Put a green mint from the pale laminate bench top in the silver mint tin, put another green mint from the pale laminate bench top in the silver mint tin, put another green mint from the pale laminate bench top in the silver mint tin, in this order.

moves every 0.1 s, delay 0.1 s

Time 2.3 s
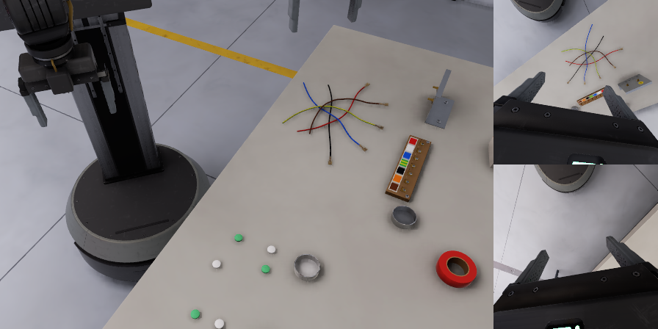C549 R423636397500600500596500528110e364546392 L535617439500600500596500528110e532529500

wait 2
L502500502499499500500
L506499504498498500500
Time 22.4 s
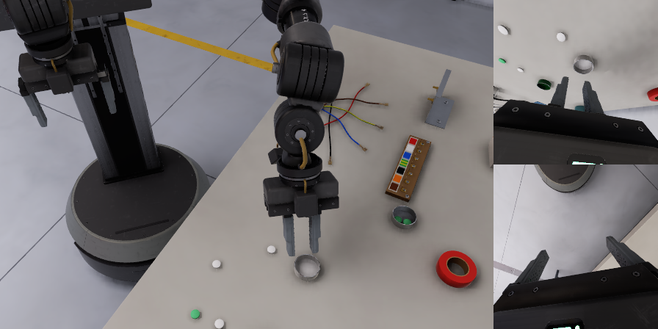C549 R423636397500600500596500528110e364546392 L518664341506589454599500514028e519597435

L451500475498504500500
L451500475499504500500
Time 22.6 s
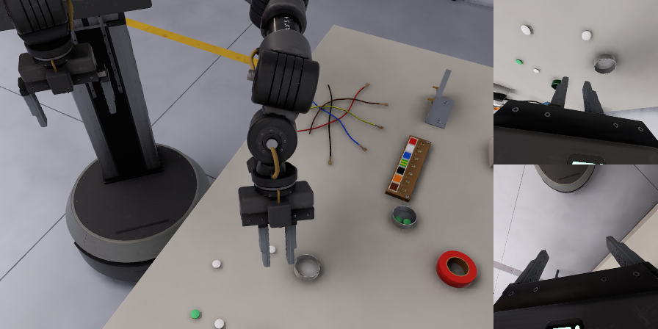C549 R423636397500600500596500528110e364546392 L508664337505588453599500511028e513598431

L450501475499504500500
L450502475499504500500
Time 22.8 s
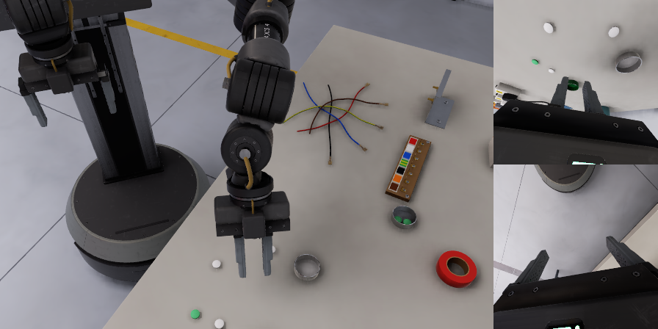C549 R423636397500600500596500528110e364546392 L498664332504588452600500508028e506598426

L454505476498504499500
L459508478498503499500
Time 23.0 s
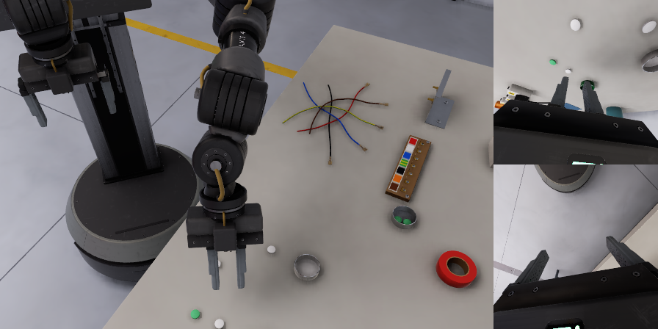C549 R422636396500600500596500528110e364546392 L488664327502587451600500505028e497598422

L469512485499502500500
L481512491
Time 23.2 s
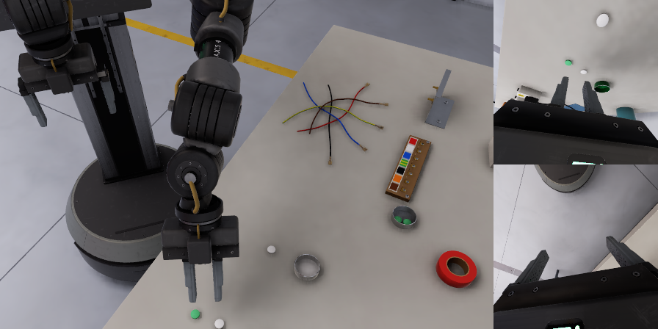C549 R422636397500600500596500528110e364546392 L480666323502587450600500503028e488599418

L491510496
L497507498
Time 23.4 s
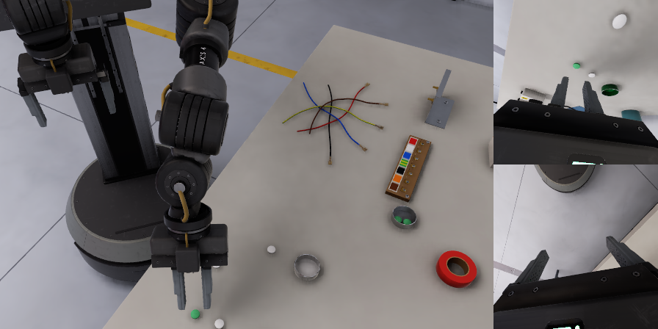C549 R422636396500600500596500528110e364546392 L477669321501587450600500503028e482600417

hold
hold
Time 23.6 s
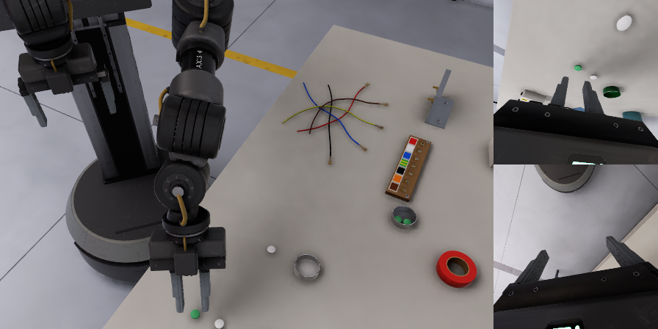C549 R423636397500600500596500528110e364546392 L476670321501587450600500503028e480600416

hold
L500509500
L500518500
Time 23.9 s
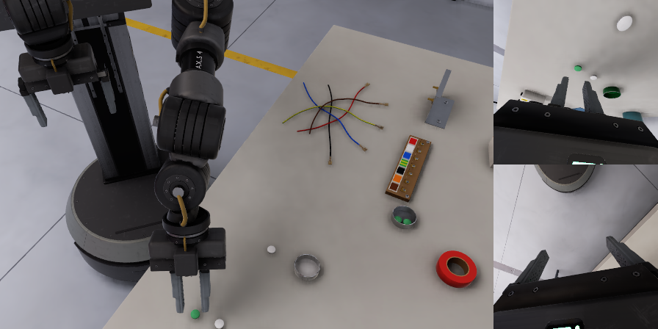C549 R423636397500600500596500528110e364546392 L476670321501587450600500503028e480601416

L499521500500501500500
L499515500
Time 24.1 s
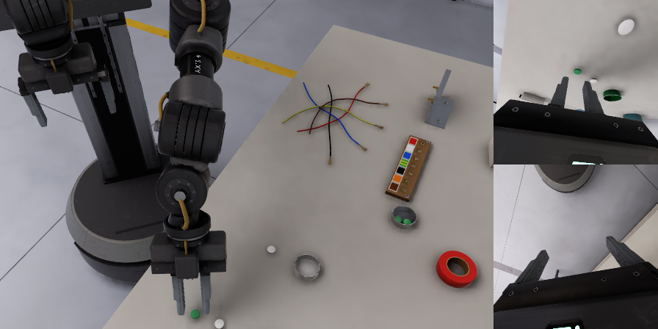C549 R423636397500600500596500528110e364546392 L476674321501587450600500503028e478603416

L500507500
hold
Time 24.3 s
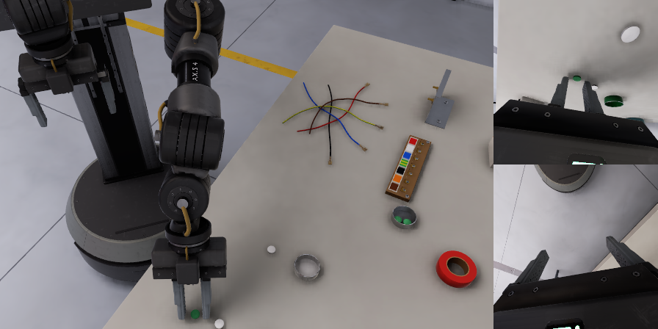C549 R423636396500600500596500528110e364546392 L476677321501587450600500502028e476604416

L500500500
L499500500500500500484
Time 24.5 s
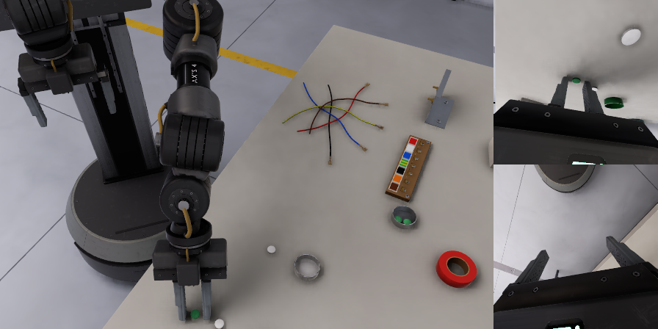C549 R423636397500600500596500528110e364546392 L476678321501587450600500502028e475605416

hold
L500500500
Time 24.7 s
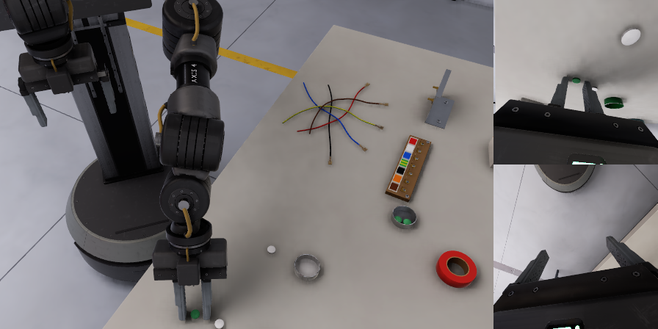C549 R423636397500600500596500528110e364546392 L476678321501587450600500502028e475605416

hold
L500500501500500500497
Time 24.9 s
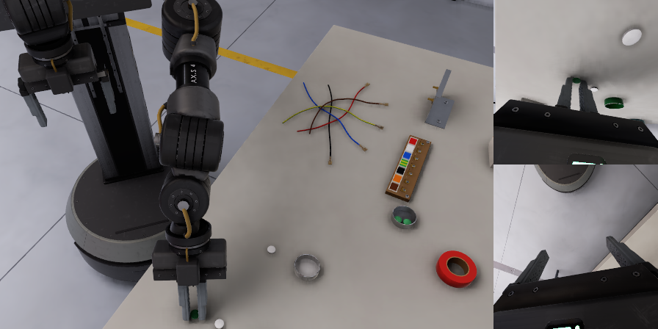C549 R423636397500600500596500528110e364546392 L476678321501587450600500502014e475605416

hold
L500500500
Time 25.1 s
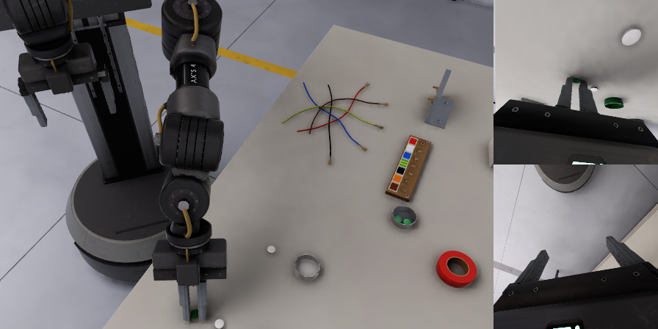C549 R423636397500600500596500528110e364546392 L476678321501587450600500502014e475605416

hold
hold
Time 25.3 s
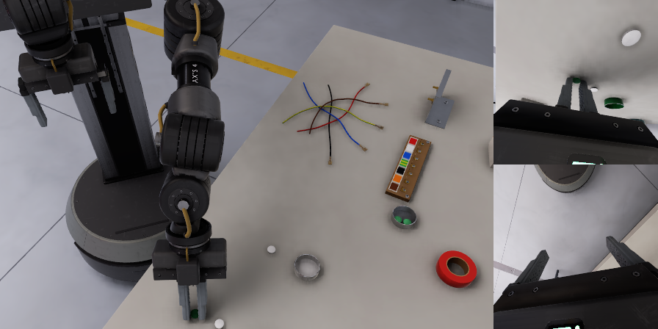C549 R423636397500600500596500528110e364546392 L476678321501587450600500502014e475605416

hold
L503487502500499500496
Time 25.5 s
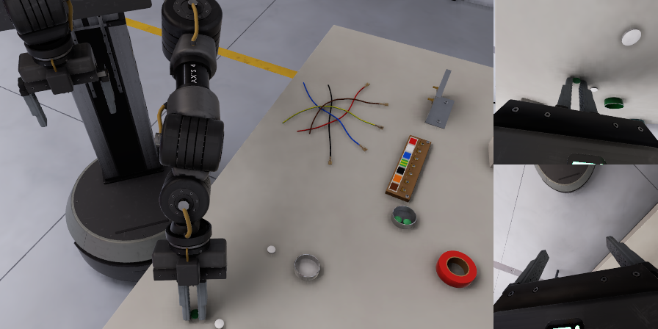C549 R422636397500600500596500528110e364546392 L476678321501587450600500502014e475605416

L509474505
L524467511501498500500e543481511
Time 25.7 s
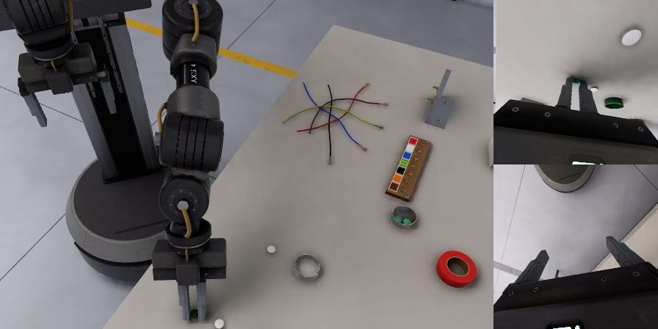C549 R422636396500600500596500528110e364546392 L476677321501587450600500503014e477604416

L536470518501497500500e548482514
L545479524502496500500e550487519
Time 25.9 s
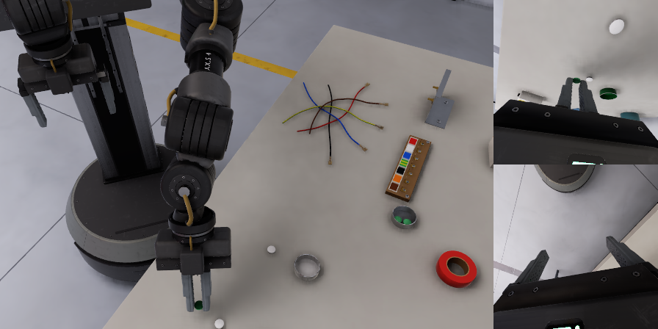C549 R422636396500600500596500528110e364546392 L482668324502587450600500504014e491599419

L549488525502496501500
L551495525502496501500
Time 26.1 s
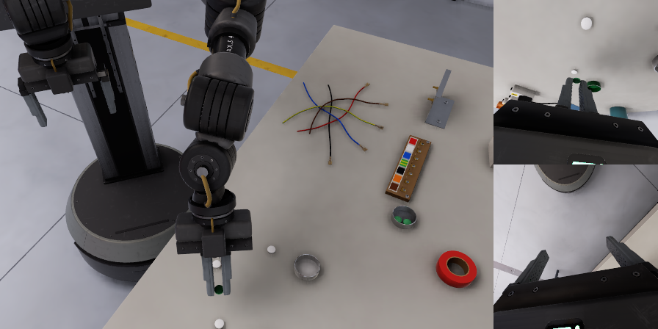C549 R423636397500600500596500528110e364546392 L492664328504587451600500507014e501598423

L552498526501496500500
L552500527501496500500
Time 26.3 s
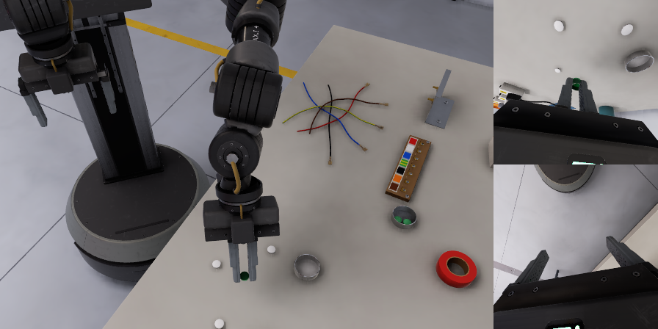C549 R423636397500600500596500528110e364546392 L500664332504588452600500509014e505597425

L552500526502496500500
L552500526502496500500
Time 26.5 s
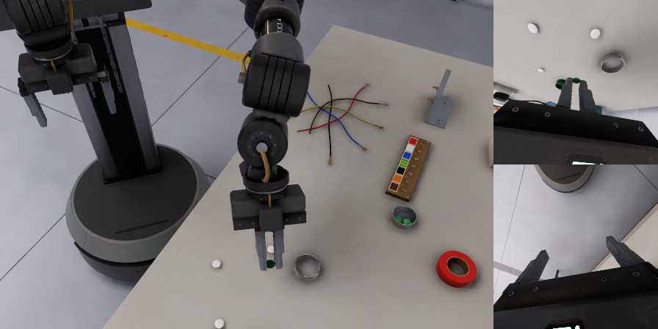C549 R423636397500600500596500528110e364546392 L513663338506588453599500513014e516598432

L551500525502496500500
L551500526501496500500
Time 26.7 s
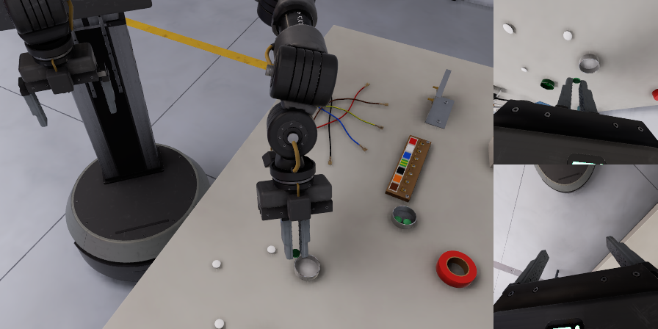C549 R423636397500600500596500528110e364546392 L521663342507589454599500515014e518598434

L550500526501496501500e521496519
L551500526501496500500e519494519
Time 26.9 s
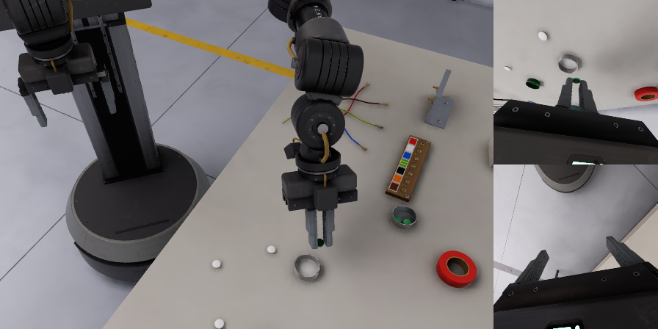C549 R423636396500600500596500528110e364546392 L531663347508589455598500518014e523598439

L552500526501496500500
L551500526502496500500
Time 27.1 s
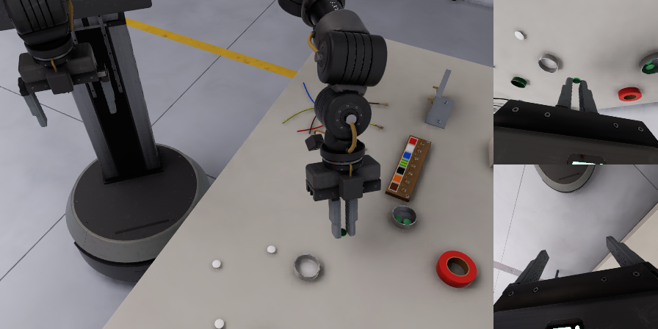C549 R423636397500600500596500528110e364546392 L542664352509589456598500520014e527596443

L552500526502496500500
L549502524501496500500
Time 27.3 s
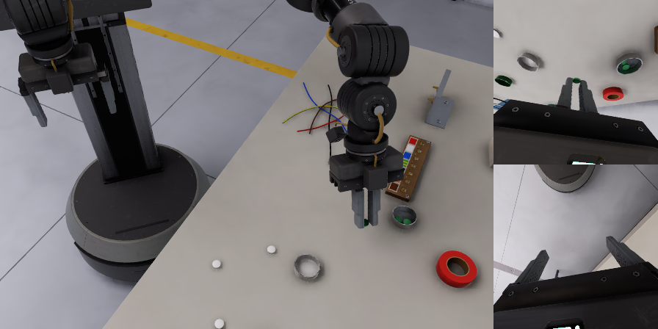C549 R423636397500600500596500528110e364546392 L553664357510590457597500523014e530596445

L546504523501496500500
L535505518
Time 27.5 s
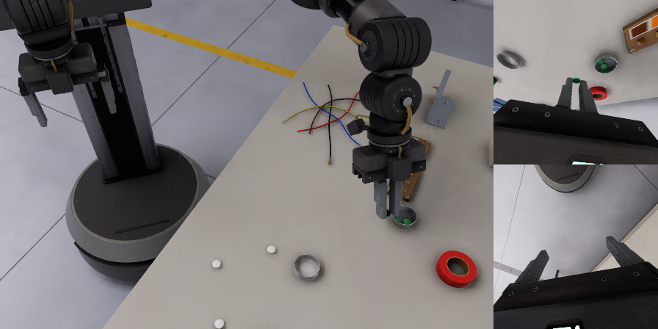C549 R423636397500600500596500528110e364546392 L563664362511590458597500526014e531595446

L524506512
L513506506
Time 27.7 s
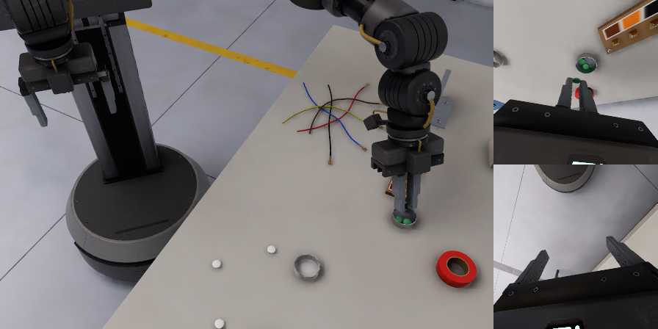C549 R423636397500600500596500528110e364546392 L571665366511591459596500527014e530595445

L506505502500499500500
L502503501
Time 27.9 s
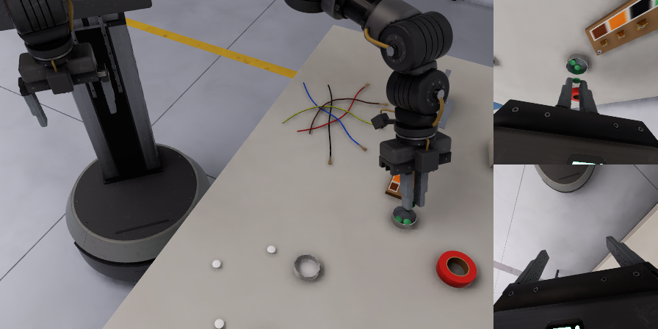C549 R423636397500600500596500528110e364546392 L574667368512591459596500527014e528595443

hold
hold
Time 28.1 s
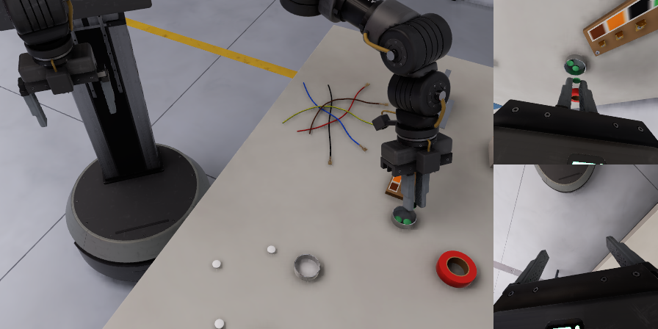C549 R423636396500600500596500528110e364546392 L575667368512591459596500528014e526595441

L499510505
L498518508
